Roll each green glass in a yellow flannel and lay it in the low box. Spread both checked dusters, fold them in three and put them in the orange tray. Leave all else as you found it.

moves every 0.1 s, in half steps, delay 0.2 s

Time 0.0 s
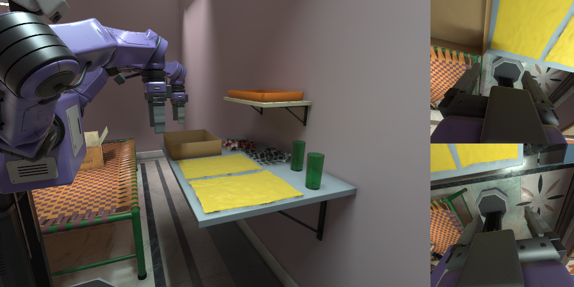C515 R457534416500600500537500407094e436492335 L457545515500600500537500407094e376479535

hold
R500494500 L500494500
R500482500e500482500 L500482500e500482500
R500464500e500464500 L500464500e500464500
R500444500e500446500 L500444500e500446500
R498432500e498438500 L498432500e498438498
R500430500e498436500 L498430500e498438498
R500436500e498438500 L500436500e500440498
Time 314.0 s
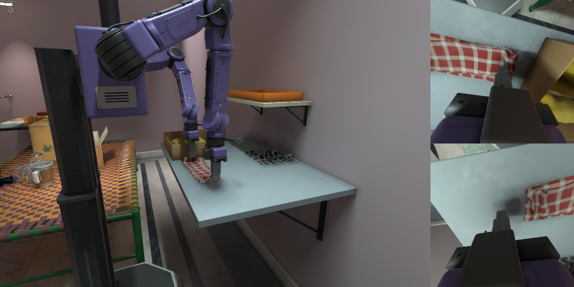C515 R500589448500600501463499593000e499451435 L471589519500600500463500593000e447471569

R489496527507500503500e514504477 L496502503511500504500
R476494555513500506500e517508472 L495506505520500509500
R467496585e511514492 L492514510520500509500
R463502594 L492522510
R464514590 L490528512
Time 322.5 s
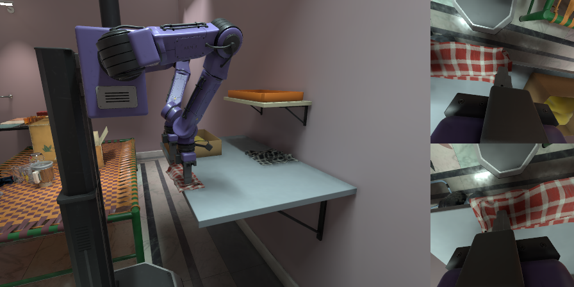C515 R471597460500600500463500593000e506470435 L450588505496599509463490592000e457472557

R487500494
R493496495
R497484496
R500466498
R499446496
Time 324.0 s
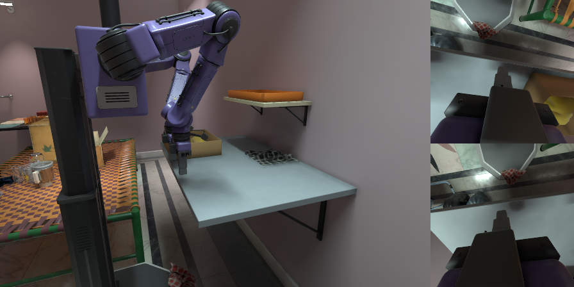C515 R468586458500600500463500593000e504460433 L450588505496599509463490592000e457472557

hold
hold
hold
hold
B498500500
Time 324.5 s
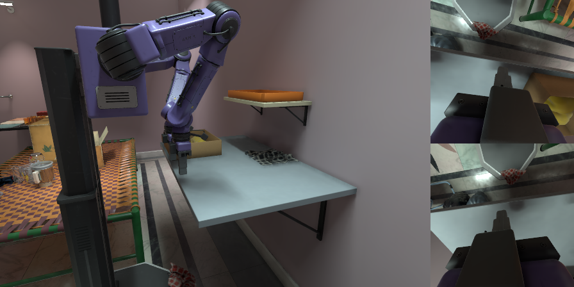C515 R468586458500600500463500593000e504460433 L450588505496599509463490592000e457472557

B490500500
B476500499
B461500497
B449501494
B440501494
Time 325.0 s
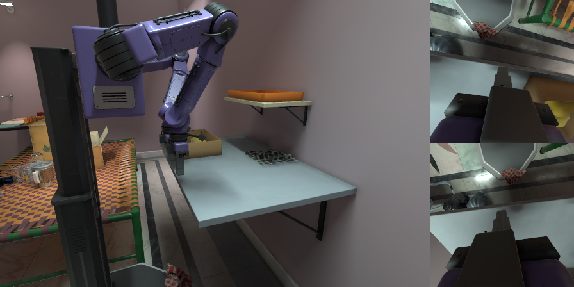C515 R461587456499600500462500592000e497460431 L443588503495599509462490592000e448472555

B435501495
B433501497
B435501497
B439501498
B448501499
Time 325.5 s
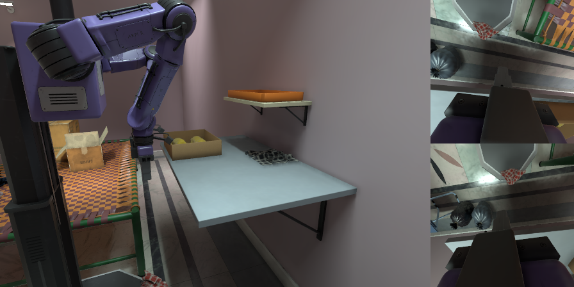C515 R431586443500600500463500593000e467460418 L413588490496599509463490592000e420472542

B460501500
B474501500
B488501501
hold
hold
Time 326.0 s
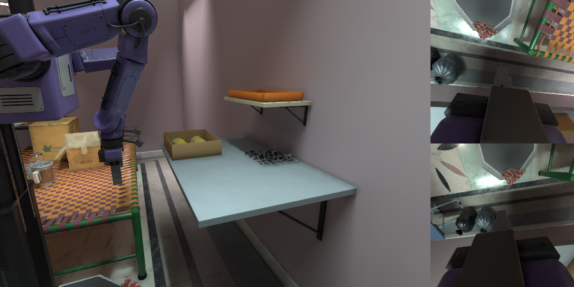C515 R413586435500600500463500593000e450460411 L396587483496599510464490593000e404472535

hold
hold
hold
hold
hold
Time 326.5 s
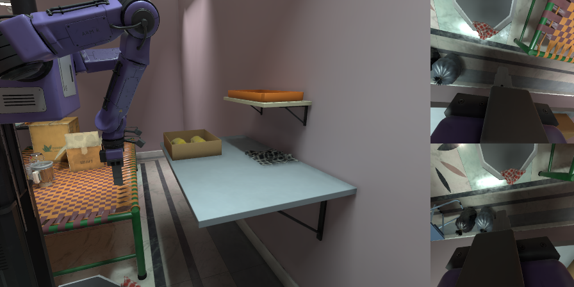C515 R414586436500600500463500593000e450460411 L396588483496599509463490592000e404472536

hold
B500500500
hold
R498502500 L498502500
R500508500e500508500 L500508500e500508500
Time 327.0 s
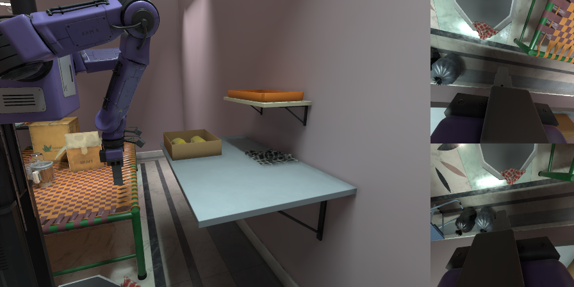C515 R414586436500600500463500593000e450460411 L397588483496599509463490592000e403472536

R500516500e500516500 L500516500e500516500
R500524500e500524498 L500524500e500524500
R500532500e500532498 L500532500e500532500
R500540500e500540500 L500540500e500542500
R500550500e500548502 L500550500e500550500
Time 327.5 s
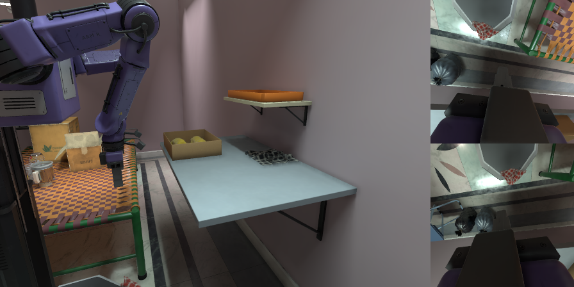C515 R414590436500600500463500593000e450463411 L397591483496599509463490592000e403475536

R500558500e500556502 L500558500e502556500
R500564500e502566502 L500564500e502562498
R500566500e502566502 L500566500e502564498
R500566500e502566502 L500566500e502564498
R500564500e500564502 L500564500e502564500
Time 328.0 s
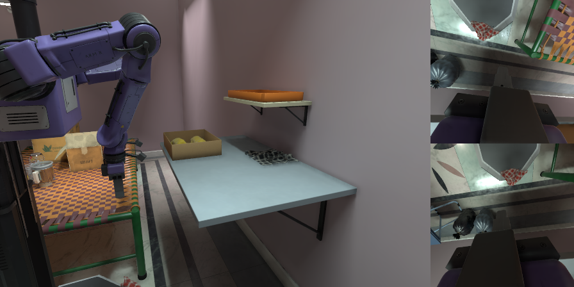C515 R414600436500600500463500593000e451472412 L397602483496599509463490592000e404484535

R500560500e500560500 L500560500e500560500
R500556500e500556500 L500556500e500558500
R500552500e500552498 L500552500e500554500
R500552500e500554500 L500552498e500554500
R500552500e500552500 L500552498e500552500
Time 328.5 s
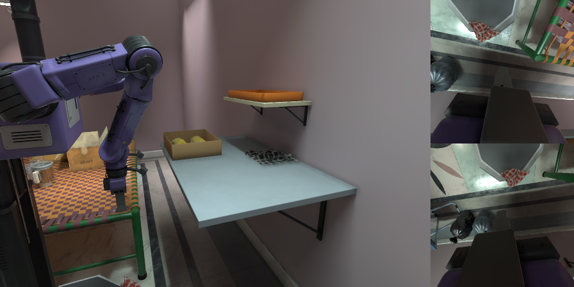C515 R414614436500600500463500593000e451487412 L397615483496599509463490592000e404499535

R500552500e500552500 L500552500e500552500
R500552500e500552500 L500552500e500552500
R500550500e500552500 L500550500e498550500
R500552500e500552500 L500550500e500552500
R500552500e500552500 L500552500e500552500
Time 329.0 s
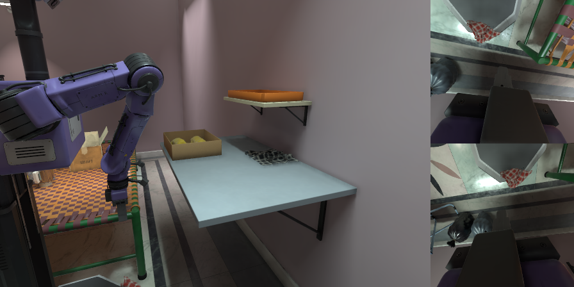C515 R414624436500600500463500593000e451498412 L397626483496599509463490592000e404510535

R500552500e500552500 L500552500e500552500
R500552500e500552500 L498552500e500552500
R500552500e500552500 L500552500e500552500
R500552500e500552500 L500552500e500552500
R500552500e500554500 L500554500e500554500
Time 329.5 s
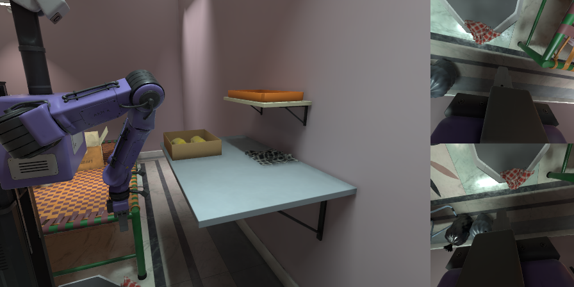C515 R414635436500600500463500593000e451508412 L397636483496599509463490592000e404520535

R500552500e500552500 L500554500e500554500
R500552500e500552500 L500552500e500554500
R500552500e500552500 L500552500e500552500
R500552500e500552500 L500550500e500552500
R500552500e500552500 L500550500e500550500
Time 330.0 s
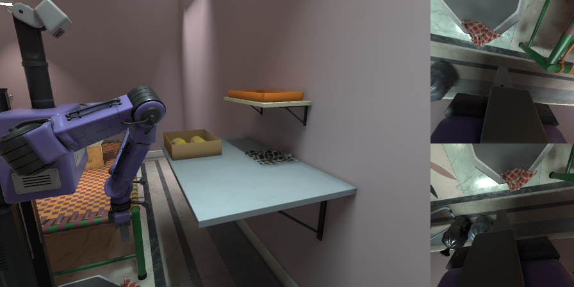C515 R414645436500600500463500593000e451517412 L397646483496599509463490592000e404529535

R500550500e500552500 L500550500e500550500
R500546500e500546498 L500546500e498548500
R500548500e500548500 L500550500e500550500
R500550500e500548500 L500548500e500550500
R500550500e500550500 L500550500e500550500
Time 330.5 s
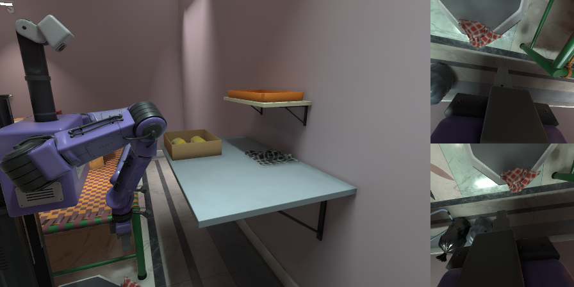C515 R414655436500600500463500593000e451527412 L397656483496599509463490592000e404539535

R500550500e500550500 L500550500e500550500
R500550500e500550500 L500550500e500550500
R500550500e500550500 L498550500e500550500
R500550500e500550500 L498550500e500550500
R500550498e500550500 L500550500e500550500
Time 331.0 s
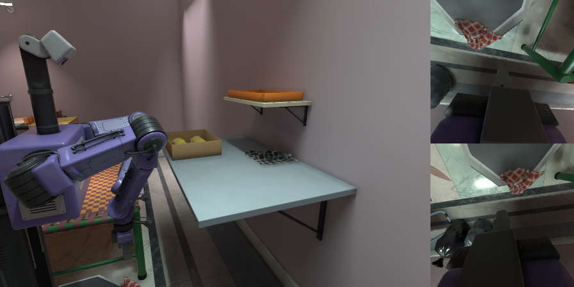C515 R414666436500600500463500593000e451539412 L397668483496599509463490592000e404552535

R500548498e500548500 L500548500e500548500
R500548500e500548500 L500548500e500548500
R500548500e500548500 L500548500e500548500
R500548500e500548500 L500548500e500548500
R500548500e500548500 L500548500e500548500
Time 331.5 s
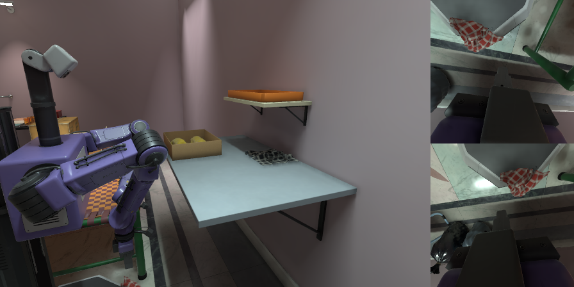C515 R414676436500600500463500593000e451549412 L397678483496599509463490592000e404562535

R500544500e498544498 L500544500e498546500
R500538500e497538494 L500538500e496542503
R500530500e497530496 L500530500e496534503
R498522500e497522496 L500520500e498524502
L500512500
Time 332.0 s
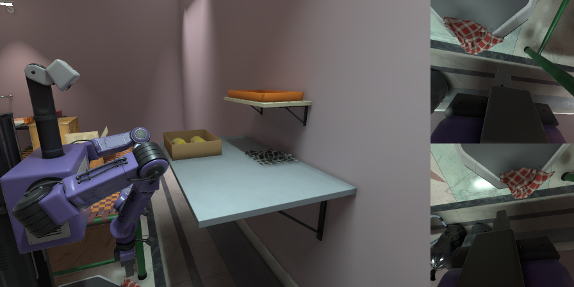C515 R414685436500600500463500593000e451558411 L397686483496599509463490592000e403570536

hold
hold
hold
R498504502500492500507 L500502502
R497508505500484500510 L499500506498500498500
R491516508500470500500 L498500513496500499500
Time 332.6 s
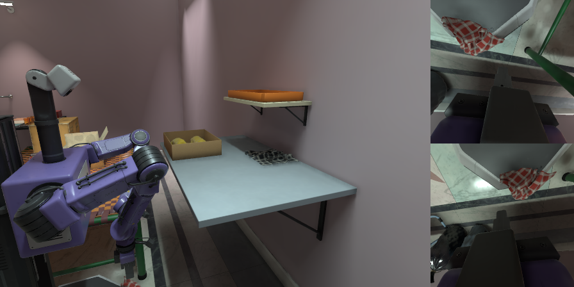C515 R414686436500600500463500593000e450559411 L397687483496599509463490592000e403572536

R488522510500462500506 L497498517493500497500
R486528513500456500500 L497498519491500498500
R486530515500452500507 L495498519491500496500
R487534517500452500500 L498498521491500496500
R485536517500452500506 L496498521493500497500
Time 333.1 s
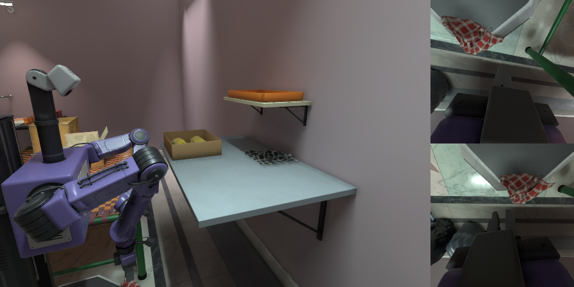C515 R412690438500600500443500582023e448563418 L396687486497600506463494593000e399571541

R483540517500452500500e490538534 L498498521493500497500
R485542517500452500507e493548528 L495498519493500497500
R485546519500452500500e503556516 L497498519491500498500
R485546519500452500506e506560509 L495498519491500498500
R483548519502452500500e509568502 L498498521491500498500
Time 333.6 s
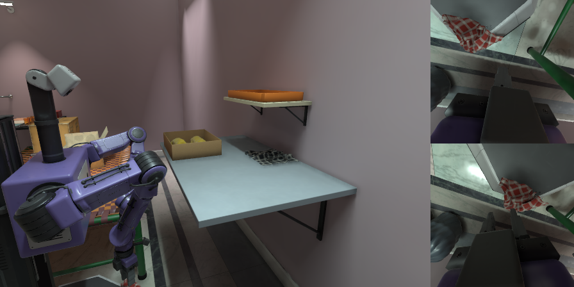C515 R409698441500600500419500558036e446570425 L395687490500600500463500593000e393570548

R483548519502452500504e505568503 L496498521493500495500
R483552519502452500500e505570503 L498498521493500495500
R484554521500452500500e502570500 L495498519493500495500
R484556521500452500500e501574496 L497498519491500498500
R482560524500452500500e495580497 L497498519491500498500
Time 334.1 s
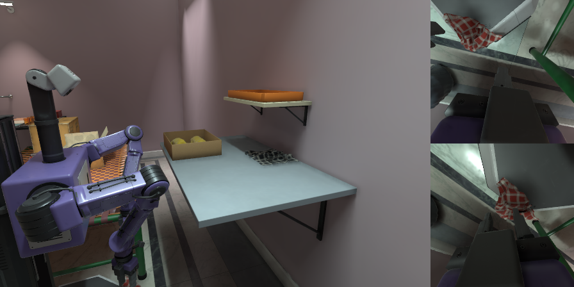C515 R406707445500600500405500531046e447581425 L395686494502600495463505593000e387570553

R482566524500452500500e494586491 L498498521493500497500
R482570524500454500500e487582496 L496498521493500497500
R483562519502460500500e488578490 L497496517493498497500
R487550517502468500500e490560490 L496498513
R492530510e495542487
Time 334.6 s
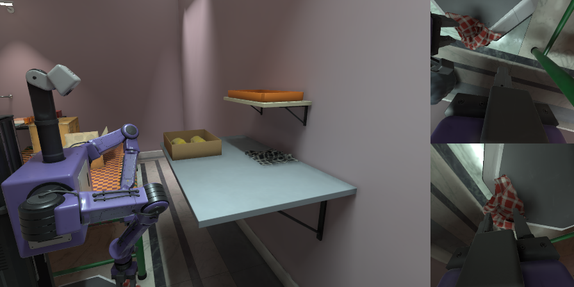C515 R402721450500600499400500494046e446600425 L394686498504599489463512592000e378568559

Re499522492
R500504500500498500500
hold
hold
R500500500
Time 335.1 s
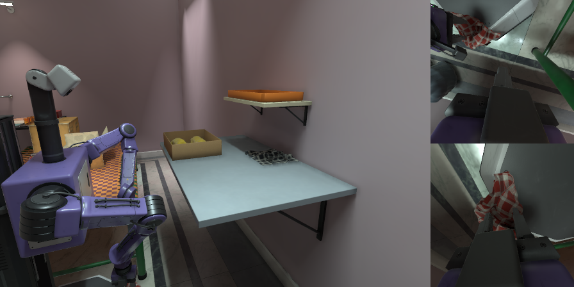C515 R401726452500600500401500483046e445605423 L394686499505599488463513592000e376568560

R500510500
R502526500
R502540500
R502542500
R500536502
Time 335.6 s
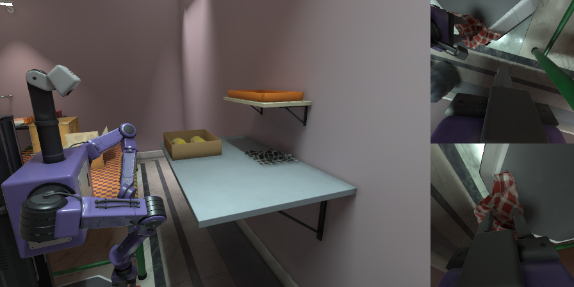C515 R401729452500600500401500483046e444608423 L394686499505599488463513592000e376568560

R500526502e491522496
R502516500500500500490e497516492
R506508501500500500490
R511504502500500500490
R513502502500500500491
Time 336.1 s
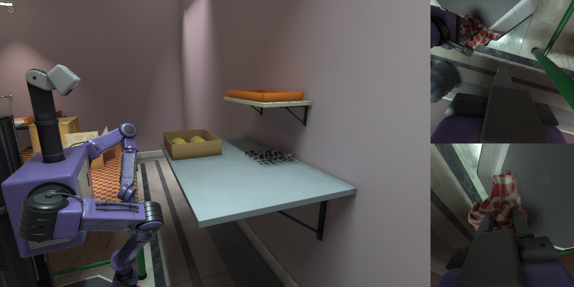C515 R402734452500600500401500483036e442612423 L394686499505599488463513592000e377568560

R513500502500500500490
R513500502500500500493
R513500502500500500490
R513500502500500500490
R513500502500500500492
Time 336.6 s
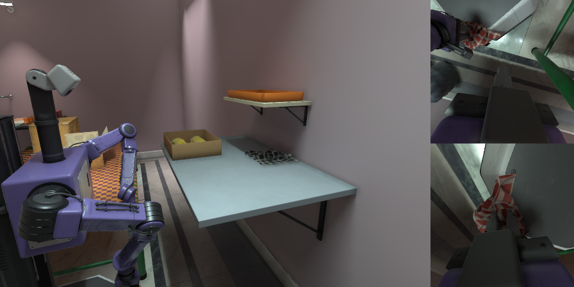C515 R404734452500600500401500483017e443611422 L394686499505599488463513592000e377568560

R513502502
R511502502
R508502501500500500495
R506500501
hold
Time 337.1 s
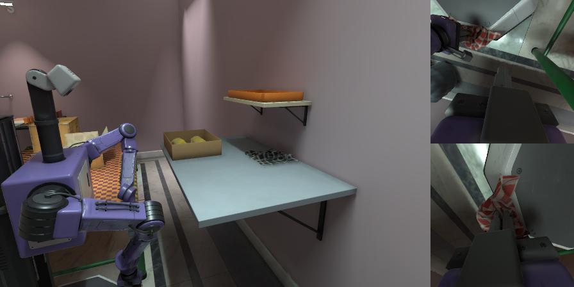C515 R406734453500600500401500483003e443610422 L394686499505599488463513592000e377568560

R502498500
R500492500
R500482498
R497472496
R497460494e515470495
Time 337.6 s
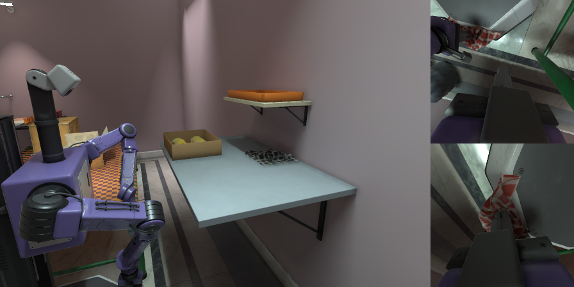C515 R407734453500600500401500483003e444610422 L394686499505599488463513592000e377568560

R497450492e519464492
R498446490
R499446492
R499458492
hold
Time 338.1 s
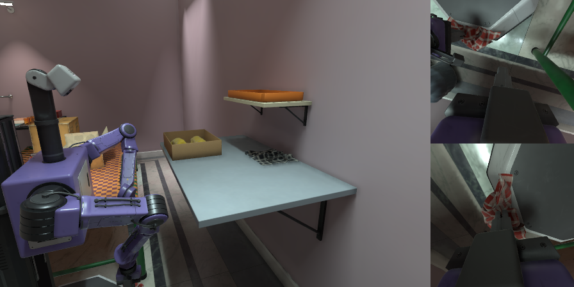C515 R406724451500600500401500483003e447602421 L394686499505599488463513592000e377568560

hold
R500498500
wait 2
R500498500 L500498500
R500494500 L500494500
R500486500e502488498 L500486500e494488503
R500478500e500480498 L500478500e496480503
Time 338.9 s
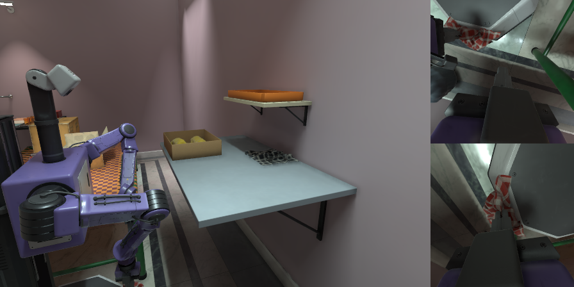C515 R406721451500600500401500483003e448599421 L394686499505599488463513592000e377568560

R500470500e500470498 L500468500e498470502
R500462500e498462500 L500462500e500462502
R500454500e500454500 L500454500e500454500
R500446500e500446500 L500446500e498446500
R500438500e502438500 L500438500e496436499
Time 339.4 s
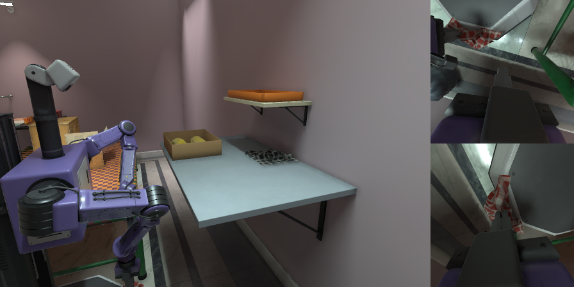C515 R406715451500600500401500483003e448593421 L394680499505599488463513592000e376562560

R500438500e502440500 L500438500e496436499
R500446500e500446500 L500446500e498444498
R500450500e500450500 L500450500e500450500
R500448500e500448500 L500448500e500448500
R500448500e500448500 L500448500e500448500
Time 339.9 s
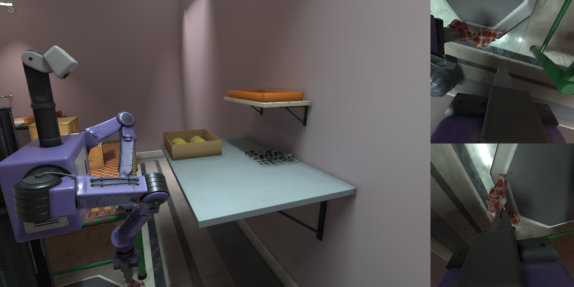C515 R406703451500600500401500483003e449581421 L394668500505599488463513592000e375550560

R500450500e500450500 L500450500e500450500
R500454500e498454500 L500454498e500454500
R500454500e500454500 L500454500e500454500
R500452500e500452500 L500452500e500452500
R500450500e500450500 L500450500e500450500
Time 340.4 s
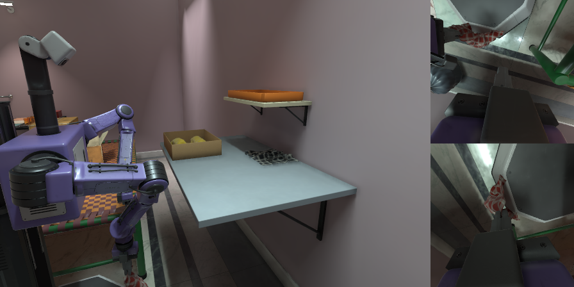C515 R406693451500600500401500483003e449571421 L394658500505599488463513592000e375540560

R500450500e500450500 L500450500e500450500
R500454500e500454500 L500454500e500454500
R500456500e500456500 L500456500e500456500
R500458500e500458500 L500458500e500458500
R500458500e500458500 L500458500e500458500
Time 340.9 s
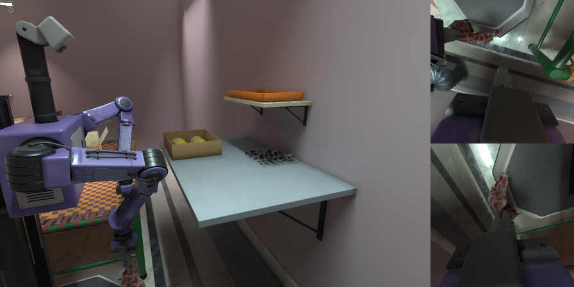C515 R406684451500600500401500483003e449562421 L394648500505599488463513592000e375530560

R500458500e500458500 L500458500e500458500
R500458500e500458500 L500458500e500458500
R500458500e500458500 L500458500e500458500
R500458498e500458500 L500458500e500458500
R500456498e500456500 L500458500e500456500
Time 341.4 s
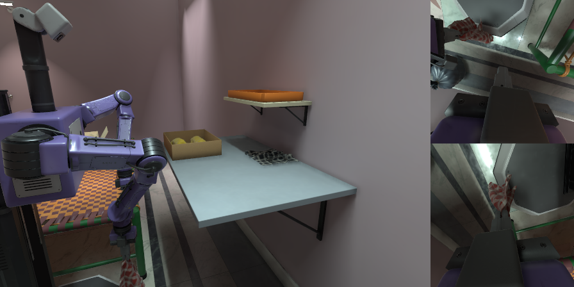C515 R406675451500600500401500483003e449553421 L394640500505599488463513592000e375522560

R500456500e500456500 L500458500e500456500
R500456500e500458500 L500456498e500456500
R500458500e500458500 L500456498e500458500
R500458500e500458500 L500458500e500458502
R500456500e498454500 L500456500e500454502
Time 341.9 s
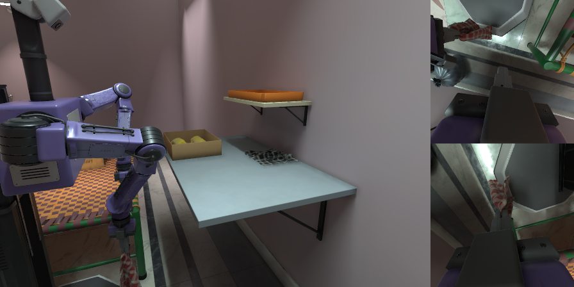C515 R406666451500600500401500483003e449544421 L394631500505599488463513592000e375513560

R500452500e498452500 L500452500e500452500
R500452500e500452500 L500452500e500452500
R500452500e500452500 L500452500e500452500
R500452500e500452500 L500452500e500452500
R500450500e500452500 L500452500e500450500
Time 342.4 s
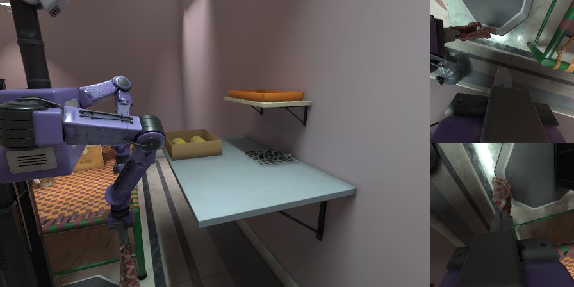C515 R406657451500600500401500483003e449535421 L394622500505599488463513592000e375504560

R500454500e500454500 L500454500e500454500
R500454500e500456500 L500456500e500454500
R500458500e500458500 L500458500e500458502
R500456500e500456500 L500454500e500454500
R500456500e500456500 L500454500e500454500
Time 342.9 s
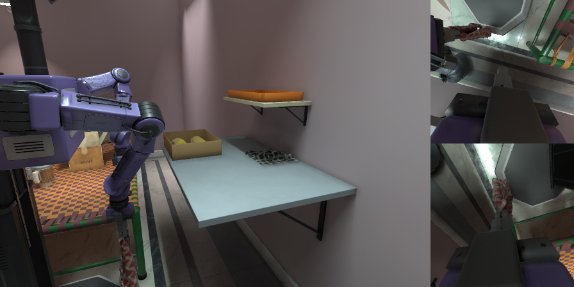C515 R406648451500600500401500483003e449526421 L394612500505599488463513592000e375494560

R500456500e500456500 L500454498e500454500
R500456500e500456500 L500458498e500458500
R500458500e500458500 L500460500e500460500
R500460500e500460500 L500460500e500460502
R500458498e498458500 L500458500e500456502
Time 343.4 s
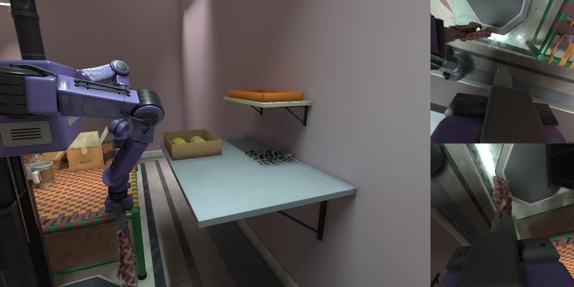C515 R406640451500600500401500483003e449518421 L394604499505599488463513592000e375487560

R500454498e500454500 L500452500e500452500
R500452500e500452500 L500452500e500452500
R500452500e500452500 L500452500e500452500
R500452500e500454500 L500454500e500454500
R500456500e500456500 L500456500e500456500
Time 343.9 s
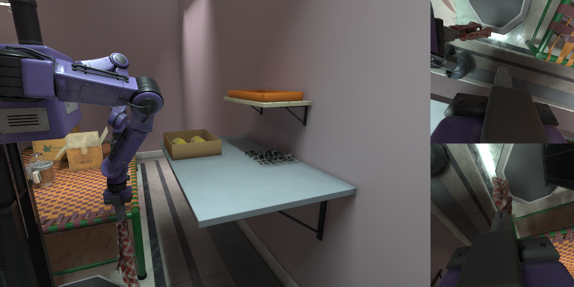C515 R406630451500600500401500483003e449508421 L394594500505599488463513592000e375476560

R500462500e498462500 L500462500e502462502
R500470500e496468501 L500470498e504470501
R500478500e498478500 L500480500e504480501
L500488500e502488502
Le502492500
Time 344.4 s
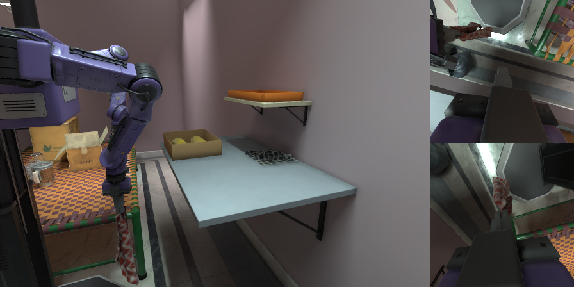C515 R406622451500600500401500483003e448500421 L394587499505599488463513592000e376469560

hold
hold
hold
hold
hold
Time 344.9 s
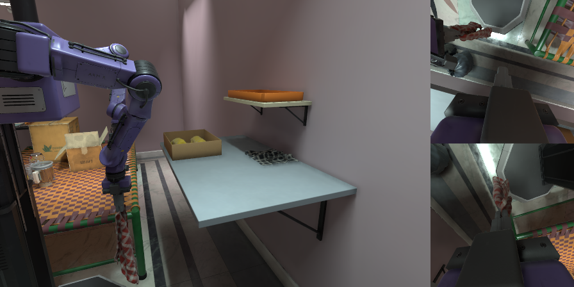C515 R406621451500600500401500483003e448499421 L394586500505599488463513592000e376468560

hold
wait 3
R508478501 L506496501500502500500
R516452501500502500500 L513492502500504500507
R531416500500504500500e523424482 L523484502502506500500
R541392501500506498500e529400470 L531480502502506500505
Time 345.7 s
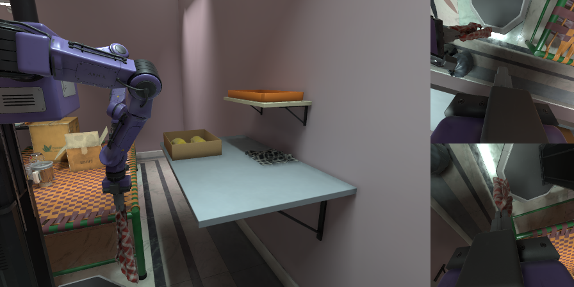C515 R407618451500600500401500483003e449497421 L395585500505599488463513592004e377467559

R549374501500508498500 L537476503504506499500
R549368503500508500500 L537476503504506501503
R549366503500508500500e511378449 L537476503504508501500
R547368503500508500500e505384440 L537476503502508502504
R545370504500508500500e500394433 L540476505502508502500
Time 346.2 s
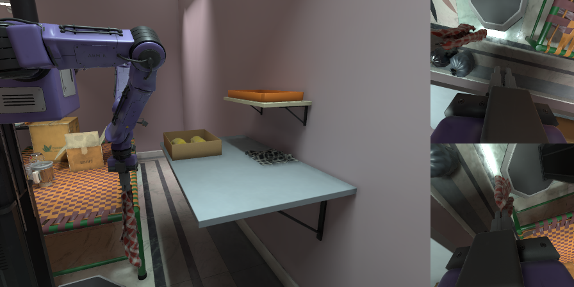C515 R416594451500600501401500488003e454474413 L401581500504599490468511594011e381460555

R545370504500508500500e494400426 L540476505502506502503
R544372506498508500500e490412425 L538474505504506501500
R542372506498508500500e486422423 L538474505504506499503
R540374507498508500500 L538474505504508499500
R540376507500508500500 L538476505504508499503
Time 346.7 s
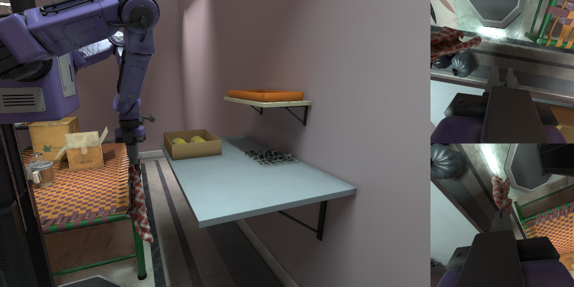C515 R425571452501600501400501493003e453457402 L408577501503600491472509595021e382455551

R538378507500510500500 L538476505504508501500
R538378507500512500500 L538476505504508501503
R538378507498514500500 L539476503502506502500
R538380507498514500500 L538476505502506502503
R536382508498514500500 L537476503502506502500
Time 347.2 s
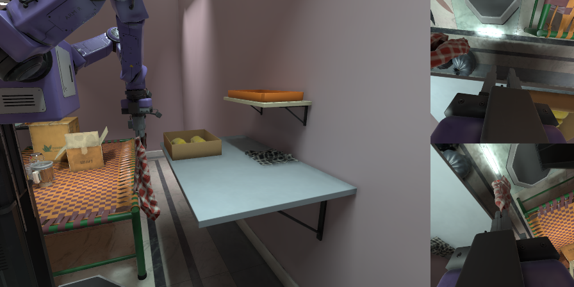C515 R432546454501600501400501500003e449444387 L416572502502600494477506597027e383452548

R534384508500514500500e476470460 L538476505504508501504
R534384508500514500500 L538476505504508501500
R532384508500514500500 L540476505504508499503
R532386508500512500500 L540476505504508499500
R530388509500512500500 L538476505502506500503
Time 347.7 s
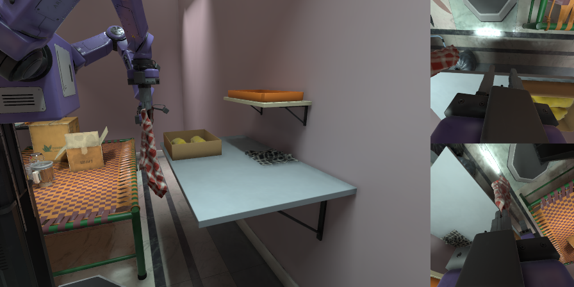C515 R440519455501600501401501511003e442435376 L425566504501600497482503598037e384450547

R528388511500514500500 L538476505504506501500e506504497
R528392509498514500500 L536476506502506502500e504504497
R524408508498512500500 L533480504502506502500e506504497
R520430507498508500500 L527484503502506500500e505500495
R511458504500506500500 Le504500497
